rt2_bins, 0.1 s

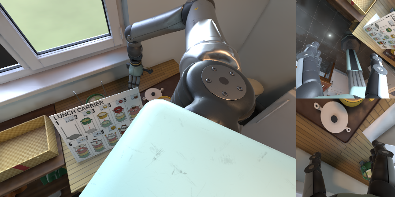R 444 -551 948, 0 -1 -100, -22 98 -1, 126, tips 0 -76 145, 23 74 147, 0 74 147, -23 74 147. L 452 176 1317, 0 0 -100, 0 -100 0, 126, tips 0 76 145, 23 -74 147, 0 -74 147, -23 -74 147. Base. Head -60 54. Camera 91 -66 1598, 29 -51 -81, -87 -50 0

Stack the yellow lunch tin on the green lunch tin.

0 110 125 122 128 128 130 0 128 128 128 128 128 128 128 128 128 128 128 128 128 128 128 128 128 128 0 128 128 128 128 128 128 128 128 128 128 128 128 128 128 128 128 128
